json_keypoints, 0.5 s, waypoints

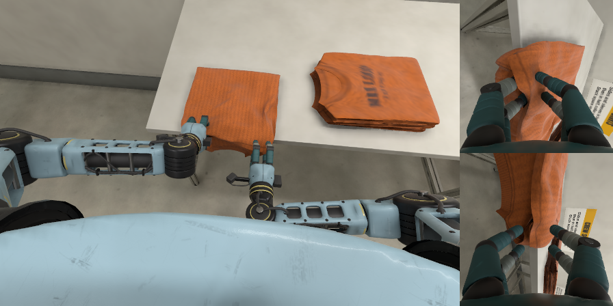R 382 -59 815, 94 1 -35, 35 0 94, 39, tips 18 -28 131, 19 28 131, -19 28 130, -19 -28 131. L 431 129 833, 73 1 -68, 68 -1 73, 8, tips 19 5 131, 19 -18 131, -19 -17 131, -19 16 131. Base. Head 6 66. Camera 112 6 1392, 40 4 -91, 10 -99 0
{"right": {"points": [269.1, -59.7, 856.6, 371.2, -59.0, 786.9, 391.9, -59.1, 842.7], "thumb": [18.3, -27.7, 131.1], "index": [18.6, 28.0, 130.5], "middle": [-18.6, 27.8, 130.5], "ring": [-18.6, -28.1, 131.4]}, "left": {"points": [343.0, 128.4, 914.8, 440.0, 128.9, 842.9, 421.3, 129.1, 822.8], "thumb": [18.6, 5.2, 131.2], "index": [18.6, -18.5, 130.8], "middle": [-18.6, -16.9, 130.7], "ring": [-18.6, 15.6, 130.8]}, "base": [0.0, 0.0, 0.000], "head": [0.101, 1.151]}

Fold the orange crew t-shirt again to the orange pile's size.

{"right": {"points": [269.3, -59.4, 856.5, 371.4, -58.8, 786.7, 392.2, -58.8, 842.7], "thumb": [18.3, -27.9, 131.2], "index": [18.6, 28.3, 130.6], "middle": [-18.6, 28.2, 130.5], "ring": [-18.6, -28.0, 131.4]}, "left": {"points": [343.2, 123.5, 927.1, 437.6, 124.1, 852.3, 423.9, 124.2, 837.8], "thumb": [18.6, -17.6, 118.0], "index": [18.6, 14.1, 113.6], "middle": [-18.6, 15.9, 113.3], "ring": [-18.6, -17.1, 113.3]}, "base": [-0.1, 0.1, 0.000], "head": [0.101, 1.150]}
